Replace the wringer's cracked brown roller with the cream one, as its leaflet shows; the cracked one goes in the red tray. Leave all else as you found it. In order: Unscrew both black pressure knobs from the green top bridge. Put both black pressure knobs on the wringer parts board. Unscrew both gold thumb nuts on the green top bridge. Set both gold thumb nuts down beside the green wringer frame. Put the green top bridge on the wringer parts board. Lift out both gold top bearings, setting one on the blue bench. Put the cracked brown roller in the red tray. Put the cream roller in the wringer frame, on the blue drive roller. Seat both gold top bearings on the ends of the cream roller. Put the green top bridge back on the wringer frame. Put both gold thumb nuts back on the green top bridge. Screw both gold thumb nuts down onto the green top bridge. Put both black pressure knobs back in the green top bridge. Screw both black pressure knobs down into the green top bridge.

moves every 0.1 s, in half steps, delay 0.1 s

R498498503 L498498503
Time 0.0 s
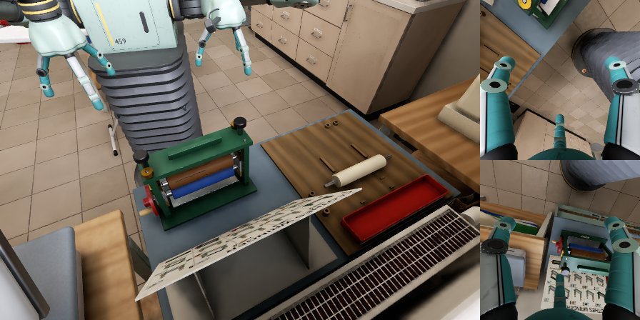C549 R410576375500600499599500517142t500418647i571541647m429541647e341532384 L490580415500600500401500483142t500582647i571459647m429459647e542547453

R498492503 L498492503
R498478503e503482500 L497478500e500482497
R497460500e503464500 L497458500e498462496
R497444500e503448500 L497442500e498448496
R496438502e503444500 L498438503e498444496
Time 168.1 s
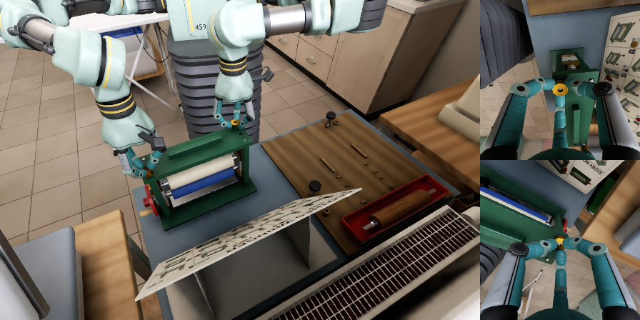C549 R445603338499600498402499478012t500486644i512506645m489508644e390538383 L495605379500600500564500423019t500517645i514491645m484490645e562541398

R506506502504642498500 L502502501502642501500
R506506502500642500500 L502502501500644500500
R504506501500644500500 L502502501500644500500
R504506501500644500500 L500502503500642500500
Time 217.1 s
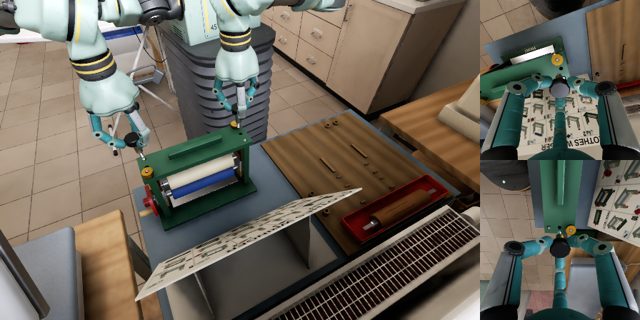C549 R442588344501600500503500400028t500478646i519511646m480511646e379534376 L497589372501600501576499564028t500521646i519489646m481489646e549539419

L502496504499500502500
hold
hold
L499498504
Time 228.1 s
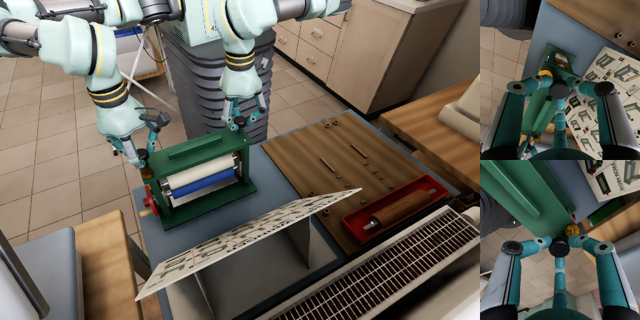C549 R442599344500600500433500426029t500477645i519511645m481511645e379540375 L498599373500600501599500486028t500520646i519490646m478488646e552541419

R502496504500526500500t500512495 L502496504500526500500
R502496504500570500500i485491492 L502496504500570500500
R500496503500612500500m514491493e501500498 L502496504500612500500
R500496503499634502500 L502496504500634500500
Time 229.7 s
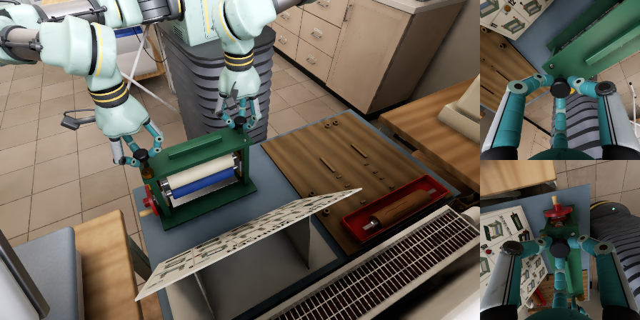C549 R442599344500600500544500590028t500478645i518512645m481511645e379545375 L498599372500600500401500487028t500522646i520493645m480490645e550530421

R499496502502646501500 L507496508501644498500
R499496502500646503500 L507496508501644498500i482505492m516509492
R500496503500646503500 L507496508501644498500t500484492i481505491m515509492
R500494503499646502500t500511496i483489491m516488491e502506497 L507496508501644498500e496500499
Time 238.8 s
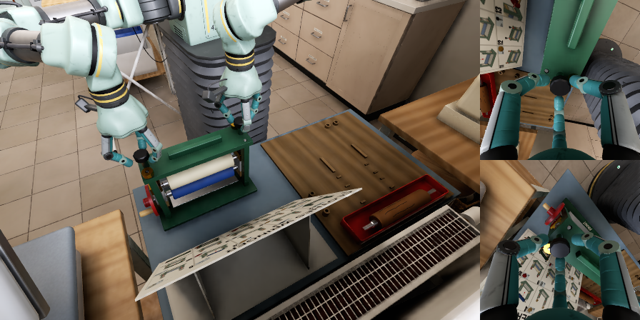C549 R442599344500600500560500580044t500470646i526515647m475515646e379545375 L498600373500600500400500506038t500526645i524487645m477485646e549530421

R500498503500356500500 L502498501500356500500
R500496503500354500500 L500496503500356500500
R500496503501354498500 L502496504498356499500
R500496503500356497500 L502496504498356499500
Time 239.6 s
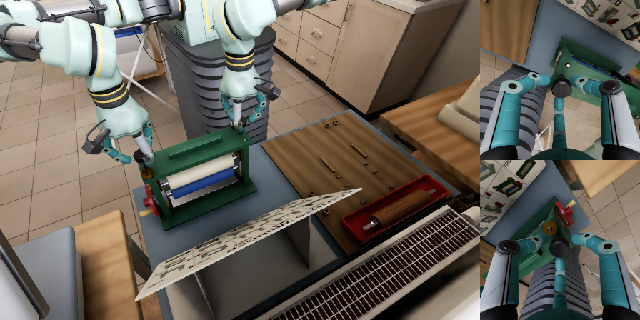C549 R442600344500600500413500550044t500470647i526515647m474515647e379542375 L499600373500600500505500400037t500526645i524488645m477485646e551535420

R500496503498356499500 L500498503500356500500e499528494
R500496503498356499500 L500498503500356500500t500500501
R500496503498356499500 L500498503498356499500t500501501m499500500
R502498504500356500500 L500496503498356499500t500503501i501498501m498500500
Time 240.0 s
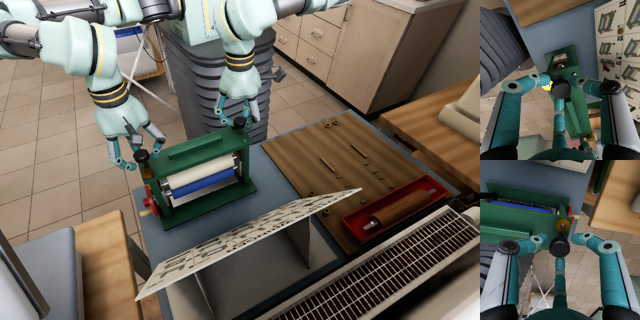C549 R442599344500600500405500468044t500470647i526515647m474515647e379541375 L499600373500600501578500438037t500525645i524488645m477485646e551539419

R502498504500356500500e503486500 L499498504498356499500t500504501i502498501
R500496503500364500500 L499498504500364500500i502498501
R500496503500402500500 L500498503500402500500t500503501m498500501
R500496503500448500500 Li501499501
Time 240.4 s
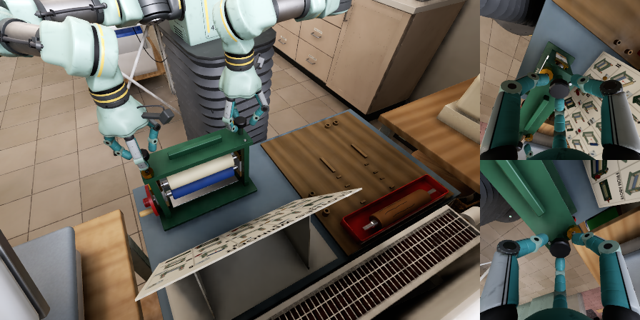C549 R442600344500600500459500409044t500470647i526515647m474515647e379539375 L498600373500600500599500515042t500529646i525486646m475485646e552543419

hold
hold
hold
hold
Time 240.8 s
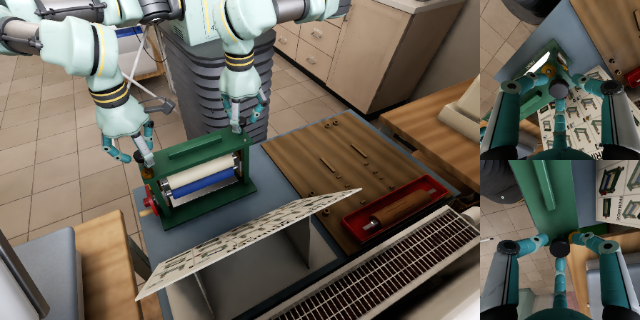C549 R442600344500600500472500404044t500470647i526515647m474515647e379539375 L498600373500600500596500529045t500530646i526485647m473485647e551543419

Rt500508500i493496500m507495500 Lt500492500i493504500m508504500
Rt500502499i497498499m503498499 Lt500499500i497501499m503502499
Rt500508497i490494496m510494496 Lt500493498i491505497m510506497
Rt500505500i496498500m504498500 Lt500495500i496502500m505503500
Rt500502501i498499501m500500501 Lt500497501i500500501m499500501
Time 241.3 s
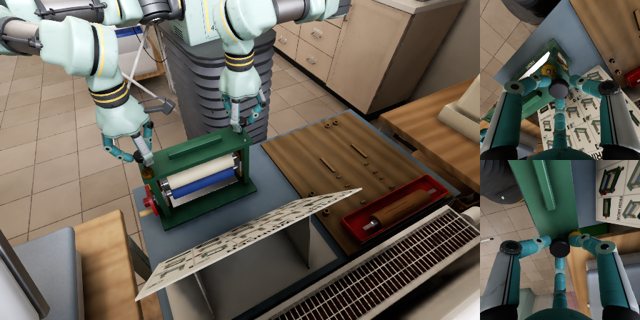C549 R442600344500600500472500404031t500477645i520511645m480512645e379539375 L498600373500600500596500528032t500523645i521488646m479488646e551543419

Rt500501500i497498499m504498499 Lt500498501i502499501
Rt500507496i488493494m512493494 Lt500498499i496503498m506503497
Rt500513493i481489489m519489489 Lt500492496i487507494m515508493
Ri482490490 Lt500490495i485509493m517510492
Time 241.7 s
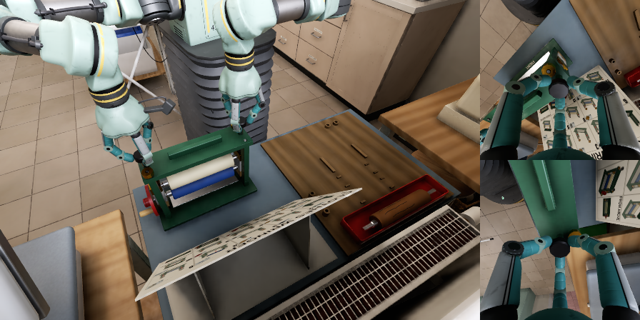C549 R442600344500600500472500404029t500477645i519511645m481511645e379539375 L498600373500600501596500528030t500521646i520489646m479488646e551543419

Ri483491491m517490491 Li486508494m515509493
R500496503500524500500t500512495 L501496506500524500500
R500496503500570500500 L502496504500570500500
R500496503500612500500 L502496504500612500500
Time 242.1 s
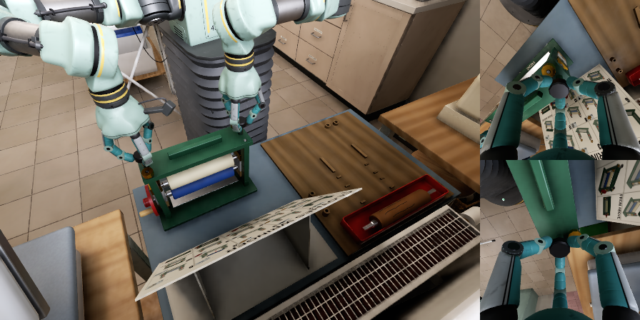C549 R442600344500600500459500409028t500477645i519510645m481511645e379539375 L498600373500600500599500515029t500520645i519489646m479489646e551542419

R499496504500634500500 L502496504500634500500t500491496i486508493m517508493
R500496503499642502500 L501498506500642500500t500489495i484509492m519509491e496484502
R502496504499644502500 L501496506500644500500t500488494i483510491m521510490
R502496504500646503500e502502497 L501498506500646500500t500487494i482511490m522511489
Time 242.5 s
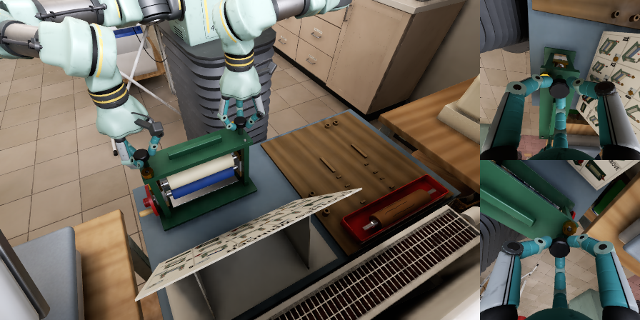C549 R442600344500600500406500466028t500477645i519510645m481511645e379541375 L498600373500600500579500439028t500521645i519489646m479489646e551538420

R500496503502646501500 L501496506502646501500
R500496503500646500500 L502496507502646501500i483511491
R500496503499644502500 L502496507500644500500
R500496503499644502500 L501496508500644500500
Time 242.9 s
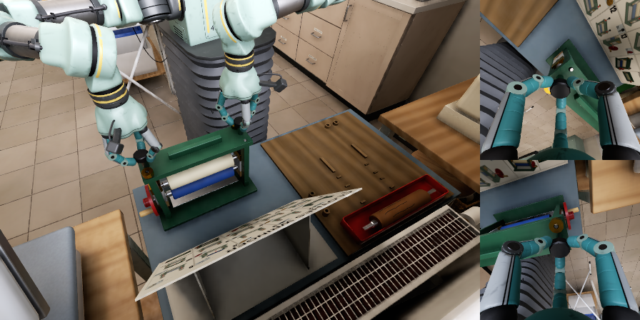C549 R442600344500600500413500549028t500477645i519510645m481511645e378542375 L498600372500600500507500400028t500521646i518490645m478490646e551535420

R500496503502644501500 L502496507500646500500
R500496503502646501500 L502498507500646500500i484509491m522508489
R500496503502646501500 L502498507500646500500
R500496503500646503500e504504498 L502498507501644498500e493494499
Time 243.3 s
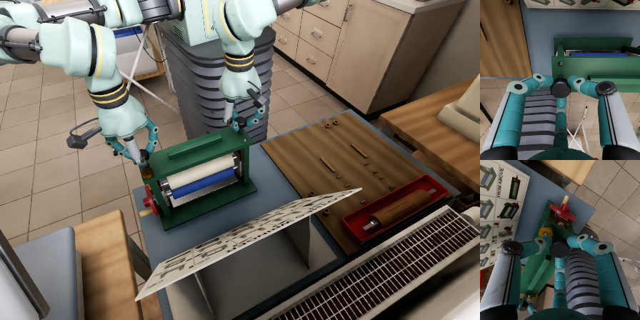C549 R442600344500600501479500598028t500478645i519510645m481511645e378544375 L498600372500600500429500429028t500522646i519491646m479490646e550532421

R500496503500646503500 L504498508501644498500
R500496503500646503500 L504498508501644498500i482508491m520508490
R500496503499644502500 L504498508500646500500
R500496503499644502500 L505496506500646500500
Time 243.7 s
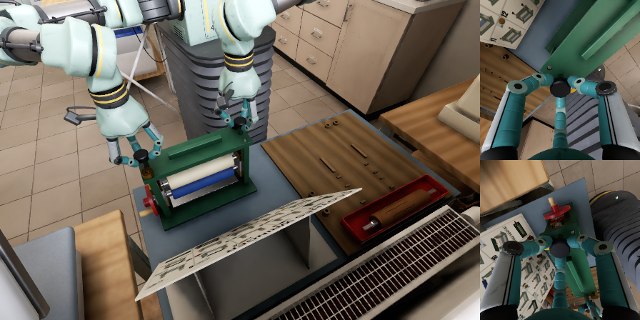C549 R442600344500600500560500580028t500478645i519511645m481512645e379545375 L498600373500600500400500506028t500522646i520492646m481490646e549530421

R500496503499644502500 L505496506501646498500t500484493m518509491
R500496503502646501500 L505498506501644498500
R500496503502646501500e505504496 L505498506501646498500
R500496503502620501500t500511495i481493491m515487491 L505498506501620498500i483512490m520505491
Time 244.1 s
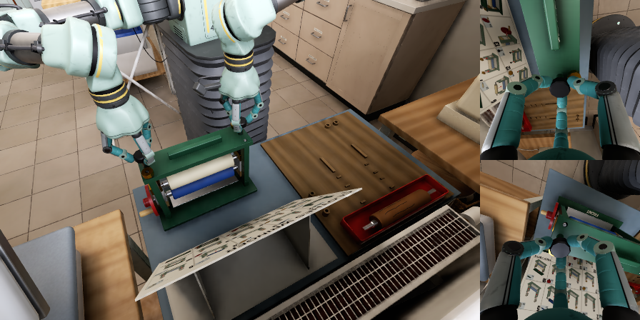C549 R442600344500600500600500509028t500478645i521508645m483514645e379547374 L498600373500600500438500579028t500521646i518486646m479494646e549528421

R501496506500576500500i479495490m513485491 L505496506500576500500i484516490m522502491
R501496506i477498490m511483491 Li486518490m523501491
L505496504i487521489m522498491
Ri476499490 Li487523489
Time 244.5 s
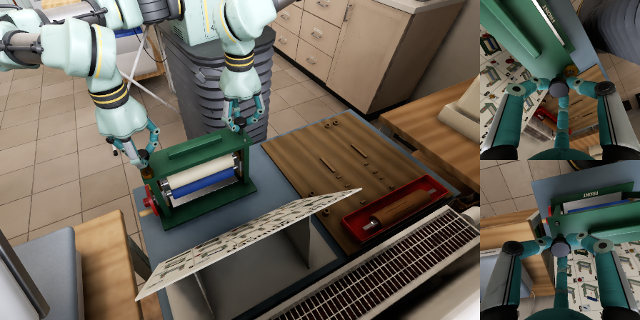C549 R442600344500600500597500476028t500478645i522507645m484514645e379547375 L498600373499600500467500594027t500521646i517484646m480496645e549528421

Ri476500490m510482491 Li487524489m522496492
Rt500508496i483496493m510490494 Lt500489495i487516492m516500494
R501496506500498500500t500503499i494500498m503495498 L502496504500498497500t500496498i496506498m505499498
R501496506500494500500t500499500i501500500m499500500 L502496504500494497500t500501500i501500500m499500500
Rt500498500i502501500m498501500 Lt500502500i502499500m498498500
Rt500497500i503502500m498501500 L502496504500496500500t500503500i502499500m497498500
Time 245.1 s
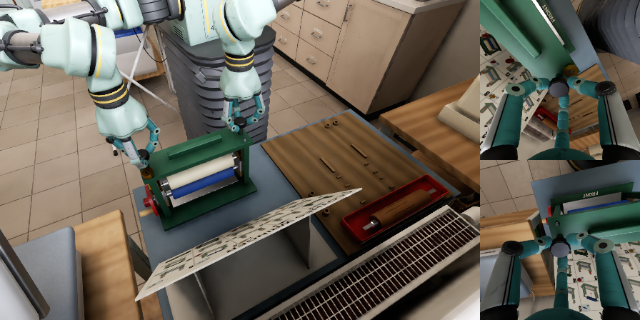C549 R442600344500600500598500479032t500476645i523507645m482515645e379547375 L498600373500600500465500594031t500522646i519483646m479496645e548527421

R500494503t500496500i504502500m497501500 Lt500504500i503499500m497497500
R500490503t500487501i510509501m486505501 L500492503t500512500i512496500m490490501
R500474503t500479501i516514501m479508501 L500476503t500520501i520493500m484485501
R500458503500498500500i514513501m481507501 L499458504500498500500t500519501i518494500m484485501
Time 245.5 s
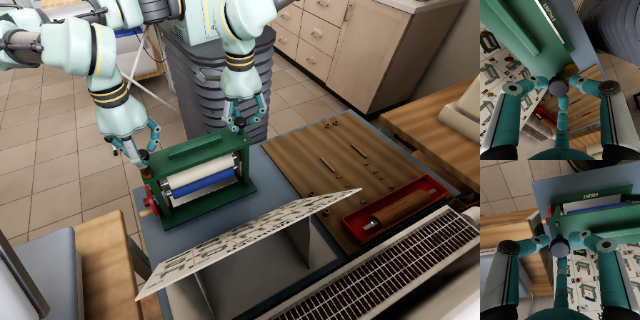C549 R442599344500600500598500479049t500467646i530513646m474518646e379547375 L499599373500600500464500593047t500531646i527480646m472490646e548527421

R495440509500484500500 L499440512500484500500t500513500i511497500m489490500
R486428517500464500500t500496500i504504500 L496430525500466500500m494494500
R465424541500442500500 L489424553500442500500t500502500i502500500
R446424562500424500500 L483424583500424500500e523454526
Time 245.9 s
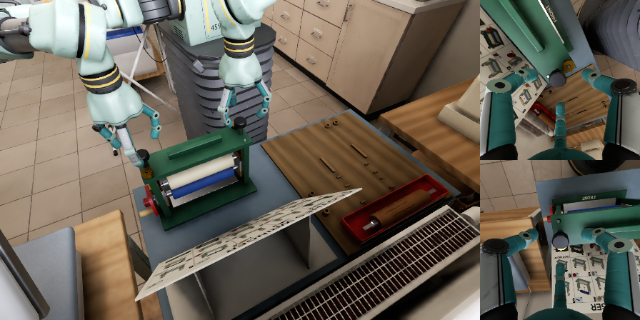C549 R441590346500600500600500491079t500453646i541523647m459524647e377543376 L498590375500600500453500589079t500548646i541476647m459477647e549520424

R435430576500418500500 L481430596500418500500
R437436575500420500500 L481436596500422500500
R448448561500436500500 L484448579500436500500
R463462545500452500500 L490462558500450500500
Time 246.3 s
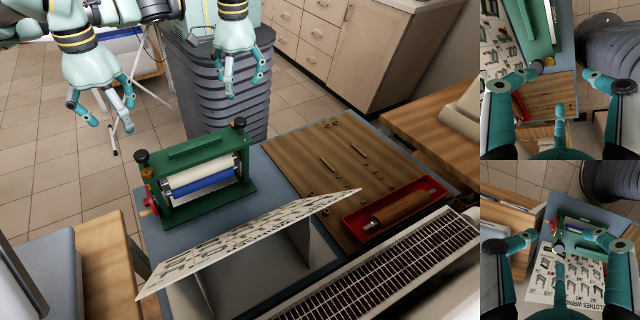C549 R430578357500600500593500536080t500452646i541524647m459524647e369543384 L495578390500600500419500559080t500548647i541476646m458476647e554512429

R479478527500472500500 L496478535
L499490517500486500500
hold
R500496503
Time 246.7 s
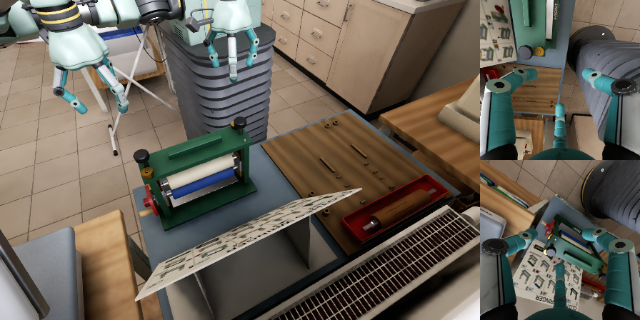C549 R426575361501600500586500551080t500452646i541524647m459524647e367544386 L494575395500600500410500544080t500548647i541476646m458476647e555510430

hold
hold
hold
hold
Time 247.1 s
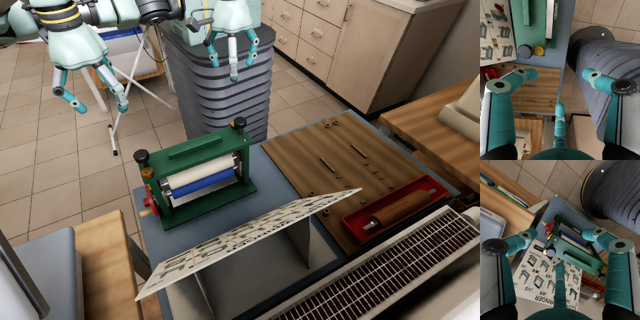C549 R426575361500600500586500551080t500452646i541524647m459524647e367544386 L494575395500600500410500544080t500548647i541476646m458476647e555510430

hold
hold
hold
hold
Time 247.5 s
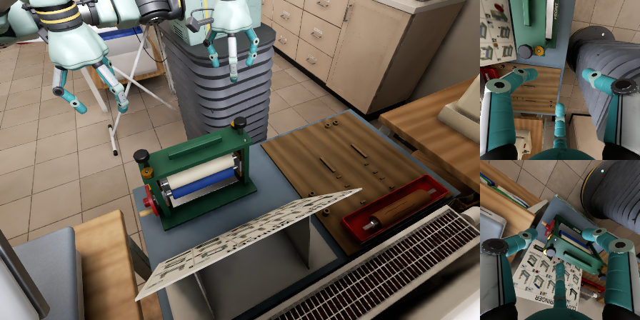C549 R426575361500600500586500551080t500452646i541524647m459524647e367543386 L494575395500600500410500544080t500548647i541476646m458476647e555510430

done
